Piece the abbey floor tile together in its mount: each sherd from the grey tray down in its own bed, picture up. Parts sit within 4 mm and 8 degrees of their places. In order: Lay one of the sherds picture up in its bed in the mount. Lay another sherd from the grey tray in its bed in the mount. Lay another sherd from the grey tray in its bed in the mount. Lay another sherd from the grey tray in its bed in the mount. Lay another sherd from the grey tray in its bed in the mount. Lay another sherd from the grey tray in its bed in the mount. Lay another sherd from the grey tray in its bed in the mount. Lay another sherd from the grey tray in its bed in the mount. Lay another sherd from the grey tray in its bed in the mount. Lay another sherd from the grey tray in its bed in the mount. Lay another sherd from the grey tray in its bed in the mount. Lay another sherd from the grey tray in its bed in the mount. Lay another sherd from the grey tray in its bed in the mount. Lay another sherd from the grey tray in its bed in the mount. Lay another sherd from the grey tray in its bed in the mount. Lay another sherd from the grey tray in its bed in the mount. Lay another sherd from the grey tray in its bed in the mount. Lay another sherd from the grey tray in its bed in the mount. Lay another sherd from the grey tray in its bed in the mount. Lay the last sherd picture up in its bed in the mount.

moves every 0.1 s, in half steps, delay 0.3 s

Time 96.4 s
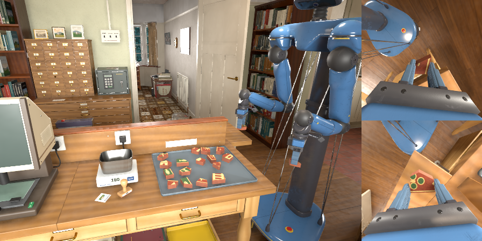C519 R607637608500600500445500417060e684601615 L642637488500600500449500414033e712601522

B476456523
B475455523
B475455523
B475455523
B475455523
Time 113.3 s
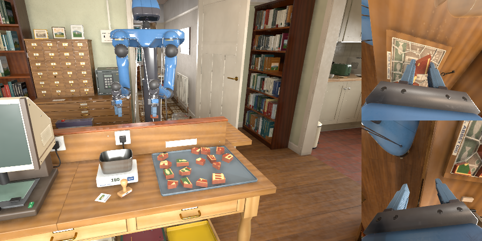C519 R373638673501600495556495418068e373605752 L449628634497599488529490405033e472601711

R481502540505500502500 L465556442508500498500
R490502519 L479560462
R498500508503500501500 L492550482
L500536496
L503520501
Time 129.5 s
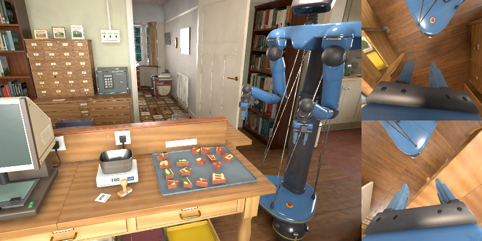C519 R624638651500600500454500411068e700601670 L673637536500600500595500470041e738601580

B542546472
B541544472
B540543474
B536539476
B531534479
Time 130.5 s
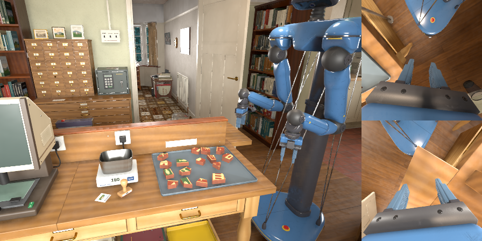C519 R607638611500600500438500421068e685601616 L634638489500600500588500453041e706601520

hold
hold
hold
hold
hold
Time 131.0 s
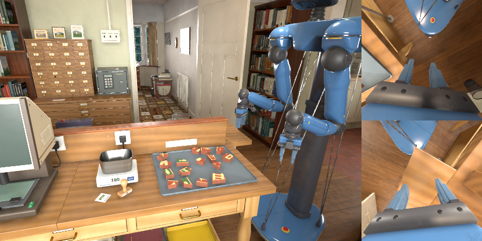C519 R607638611500600500438500422068e684601613 L633638489500600500588500453041e703601517

hold
hold
R498498497499500503509 L491498500499500503535
R493494483499500507500 L476500495
R482488455500496509500 L447502491497496504500
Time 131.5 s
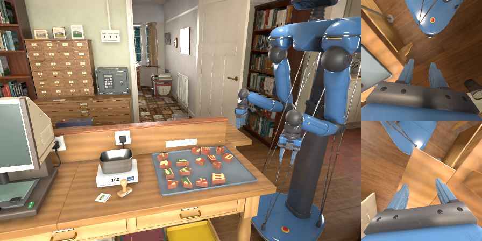C519 R607638610500600500438500422068e684601613 L632638488500600500588500453041e703601517

R471482427499492510500 L420502488498492505500
R462478407500486512500 L397500484500490504500
R458476397501482513500 L387500483501488502500
R456478392498480513500 L386500484500486500500
R454478393497480511500 L387500483500486500500
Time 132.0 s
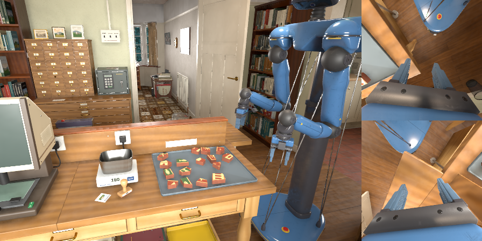C519 R601634596491600500443495418077e678603619 L616638485496600499590503457071e689605510

R450480395500480509500 L389500482502486499500
R446482400502480508500 L390500484502486499500
R437488404502480508500 L390500484501486497500
R428496412503480505500 L389502482503484496500
R417510430507480501500 L389502482502484499500
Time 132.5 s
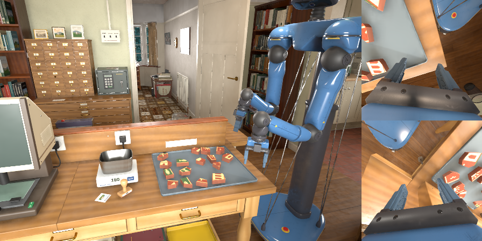C519 R589629570482598499458491410077e660606615 L587638481498600499595502468076e665605503

R412524446510482497500 L390504484500488500500
R424544467510486497500 L399512488498492501500
R445558487507490496500 L415518488499494503500
R469556499503494498500 L447518491
R489546501 L476516495
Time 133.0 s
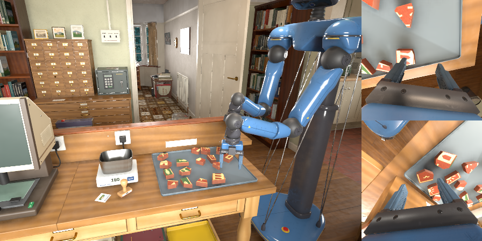C519 R568632550481598502475497403077e638603598 L557639477501600500598499481076e636595496

R499528503500500500500 L493512499
R501512502 L500506500
R501504502
hold
hold
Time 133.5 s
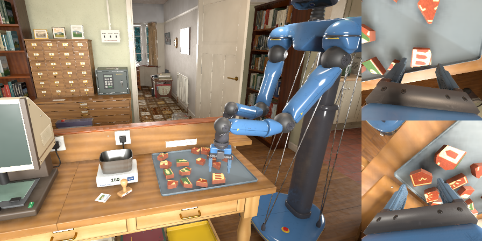C519 R562643549483598504478500402077e634602595 L546644476500600500599500483076e624588494

R500500500
hold
hold
R499514498 L501516502
R501530497500498500500 L501532502
R501538497 L501538502
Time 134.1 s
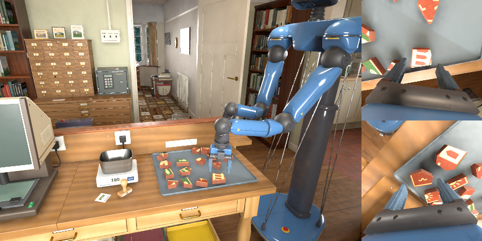C519 R562644549483598504478500402077e634602595 L547644475500600500599500483076e625588494

R502536499 L501536502
R500528500 L501528502
R500518500 L500518500
R500508500 L500508500
hold
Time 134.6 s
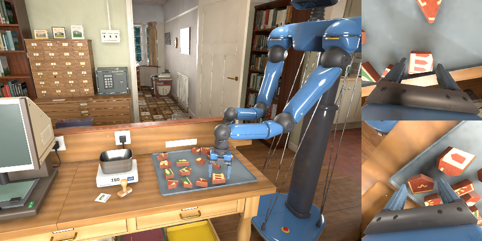C519 R562653549483599504479500402077e635602596 L547653476500600500599500483076e625588494

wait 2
R501498502500500500460 L500498500500500500460
R500498500500500500460 L500498500500500500460
R500500500500500500460 L500500500500500500460
hold
R502500499500500500460
R502500499500500500490 L500498500500500500460
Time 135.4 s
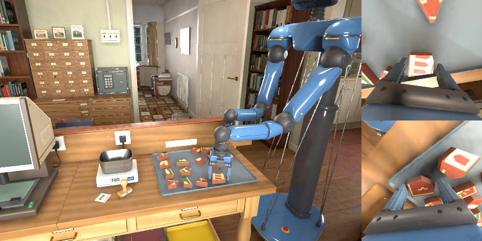C519 R562654549483598504479500402077e635602596 L547654476500600500599500483076e624588494

R500500500500500500490 L500498500500500500490
R501500502500500500490 L500498500500500500490
R501494502 L500494500500500500490
R500486500 L501484502
R502464499 L503464501500502500500
R506434499 L507438501
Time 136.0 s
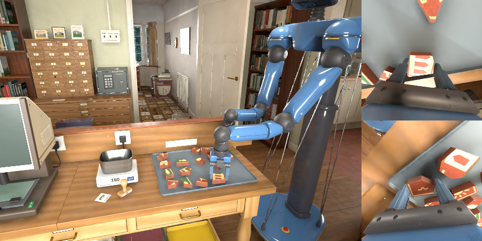C519 R562654549483598504479500402064e635602596 L547654476500600500599500483063e624588494

R526416501 L530430504500512500500
R555412508499500503500 L568444510500528500500
R579424522497500504500 L597468514500546500500
R588442542495500507500 L613484517499562498500
R585462562495500507500 L620494518499570498500
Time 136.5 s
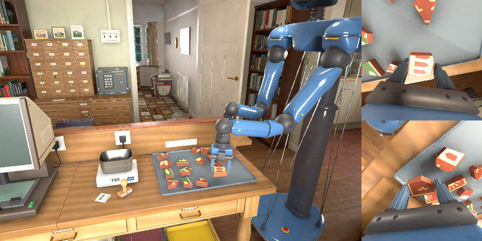C519 R565641549483598503479500402064e635602596 L549643476500600500598500478063e627590495

R580482581 L620498518499572503500
R569498594501492497500 L618498519497572504500
R561508601502480492500 L618498519497572502500
R554516605504472486500 L620500518497572502500
R549522608505470484500 L620500518497572499500
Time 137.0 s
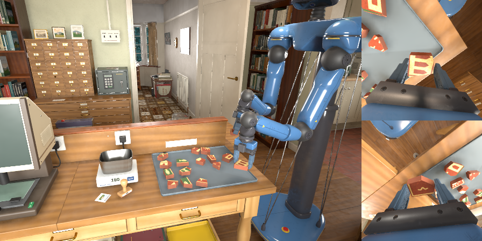C519 R588627565478598500480495402064e658606614 L582638481497600500566502425063e660604502

R543526609505468484500 L619498516496572497500
R540528608507468484500 L619498516496570497500
R535526600507472487500 L609500515498556497500
R530522586505478488500 L592500513500536496500
R521518562502488492500 L566500511501518493500
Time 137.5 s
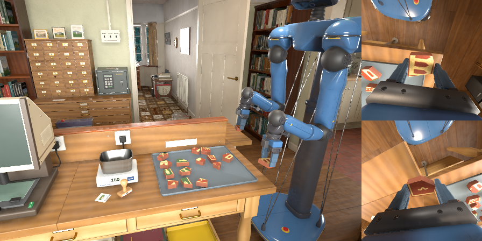C519 R601632591490599497504498400064e675603620 L611637485495600499511499401063e685605509

R511510535502496495500 L536500507501506493500
R503504517503498496500 L514500501
L504500500501500497500
L500498500502500499500
R502500499 L500498500
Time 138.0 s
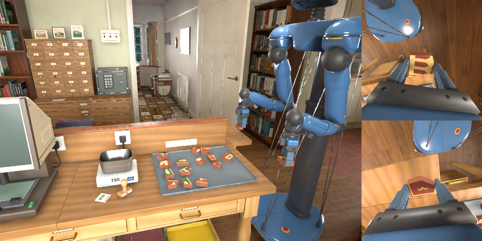C519 R608637610499600499520499402064e685601612 L633637488499600499480499402063e704601517

hold
B499498502
B495494506
B489487512
B483480518
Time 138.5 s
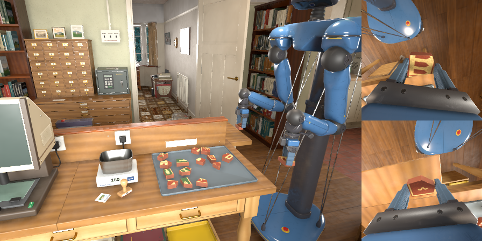C519 R608637611500600500521500402064e685601612 L633637488500600500480500402063e704601517

B478474523
B474469527
B472466531
B471465533
B471464533
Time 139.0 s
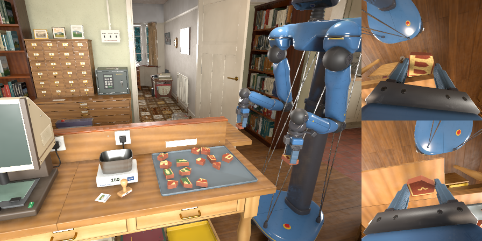C519 R610637615500600500526500403064e687601622 L642638494500600500486500401063e711601528

B472465532
B474467530
B476471527
B480476523
B484481518
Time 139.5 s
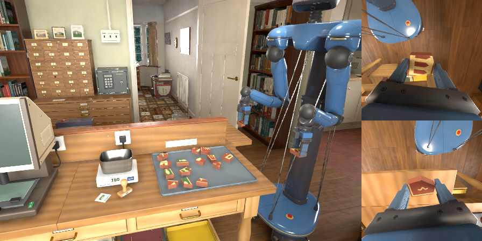C519 R616637629500600500538500407064e691601644 L662637512500600500498500400063e726601554

B490488512
B495495505
B499498501
B499496501
B498492503
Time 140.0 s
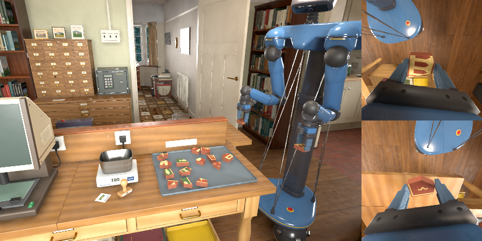C519 R618637638500600500545500411064e692601658 L673637525500600500506500400063e734601571

B496488504
B495484505
B494480506
B494477507
B493475508
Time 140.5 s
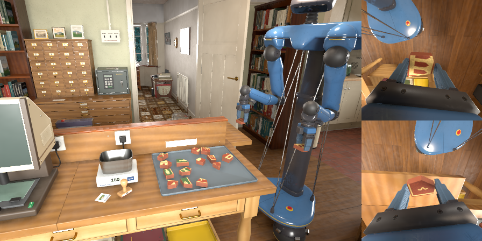C519 R617637639500600500546500411064e691601662 L673638527500600501507501400063e734601575

B492472509
B491469511
B491466512
B490463512
B489460512
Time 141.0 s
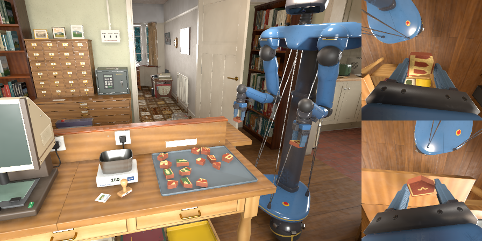C519 R614637650500600500548500412064e687601674 L673637540500600500510500400063e732601589

B488458514
B488457515
B487455515
B487453515
B487451516
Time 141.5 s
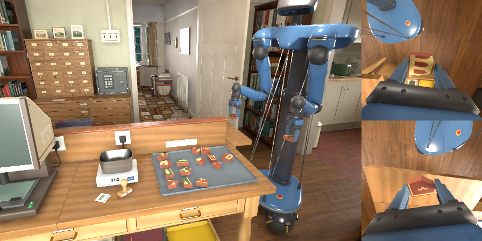C519 R607637669500600500553500415064e677601699 L672637562500600500515500401063e728601617

B486450516
B486449517
B486448517
B486448517
B486448517
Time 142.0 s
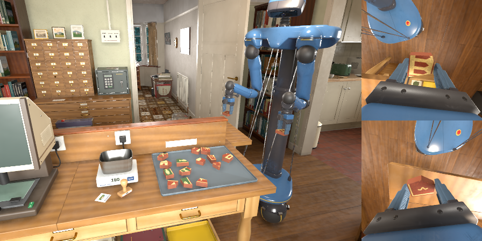C519 R599637688500600500557500418064e669601720 L670637585500600500520500402063e724601640

B486448517
B486448517
B486449517
B486450517
B486451516
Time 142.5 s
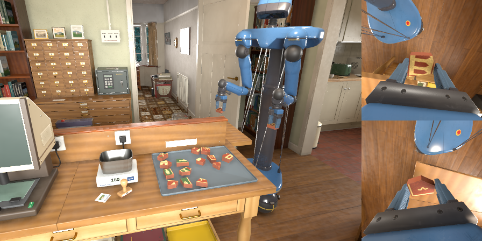C519 R588637710500600500563500422064e655601746 L665637612500600500527500404063e715601670

B487452515
B487453515
B488455515
B488458514
B489460513
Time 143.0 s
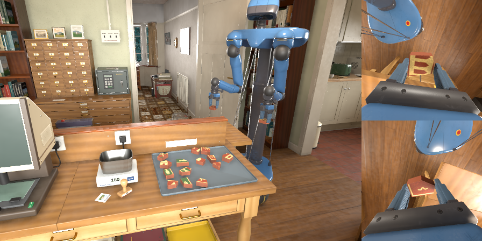C519 R576637731500600500567500426064e641601771 L659637637500600500533500405063e706601698

B489462513
B490464512
B491468511
B492471510
B492473509
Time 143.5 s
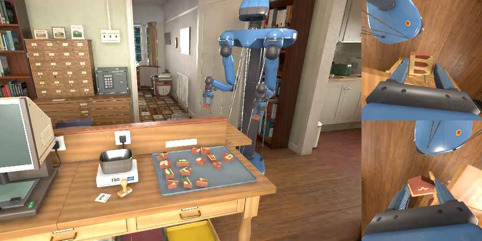C519 R565637747500600500571500430064e628601791 L653637658500600500538500407063e696601722

B493476507
B494480506
B495484506
B496487505
B498490503
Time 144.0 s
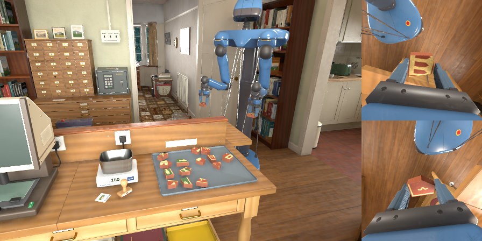C519 R557637758500600500574500433064e618601804 L648637673500600500541500409063e689601738

B499494502
B499497501
B501496502
B503490504
B506482508
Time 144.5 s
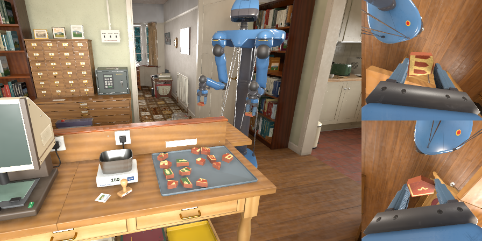C519 R553637762500600500575500434064e614601809 L646637679500600500542500409063e686601744

B509474512
B512466516
B513460519
B515454521
B518449524
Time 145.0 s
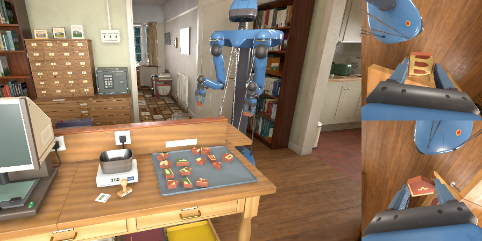C519 R547637763500600500576500436064e606601812 L642637681499600500545501411063e679601748

B520445526
B521442528
B522439529
B523436531
B523434531
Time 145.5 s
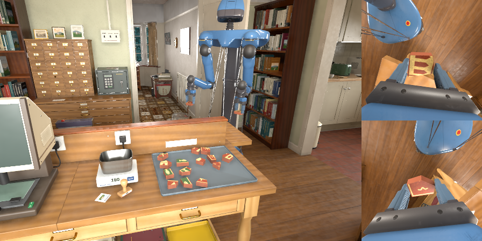C519 R522637765500600500582500442064e577601818 L624637692500600500552500415063e656601762

B524434531
B524435531
B523437531
B521440529
B520443527
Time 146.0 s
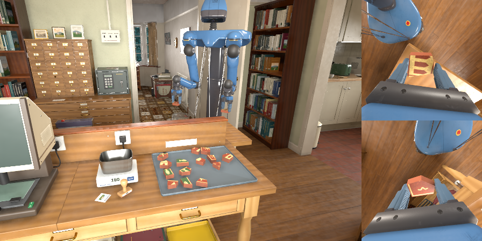C519 R488637764500600500588500452064e537601823 L597637703500600500562500421063e621601776

B519447525
B517451524
B515457521
B513463517
B510470514
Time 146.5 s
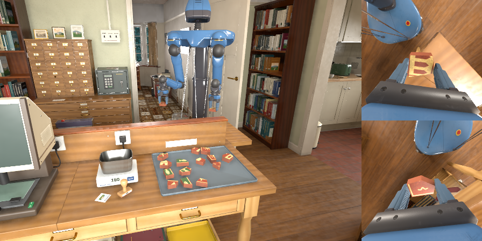C519 R454637759500600500593500463064e493601823 L570637711500600500571500429063e583601787

B507477511
B505485508
B503493504
B502496503
B506491506
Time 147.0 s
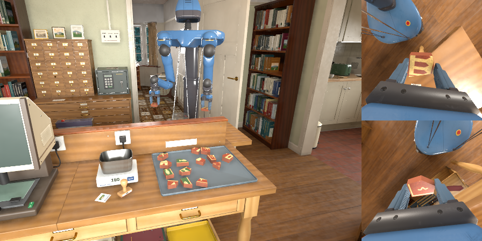C519 R438638755500600500595500468064e475601822 L557637714500600500575500433063e567601790

B514482513
B522472520
B527464525
B532458530
B536454534
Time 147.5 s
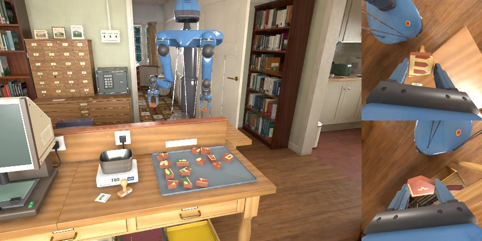C519 R436637752499600500596501471064e470601819 L555637714499600500576501435063e563601790

B539451536
R502498499 B540450537
B540450538
B539451537
B537453535
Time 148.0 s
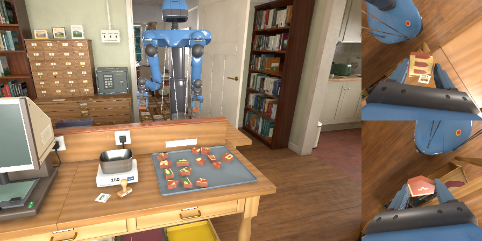C519 R413637732500600500598500482064e440601803 L536637708500600500583500445063e536601784

B533458532
B529464527
B523471522
B516479516
B509488509
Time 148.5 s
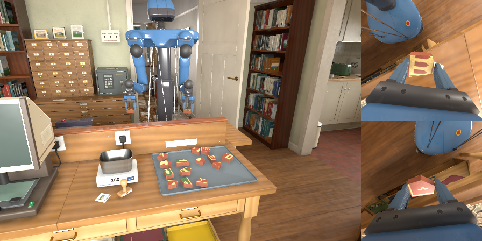C519 R391638705500600500600500496064e409601780 L516637698500600500590500456063e506601775

hold
hold
hold
hold
hold
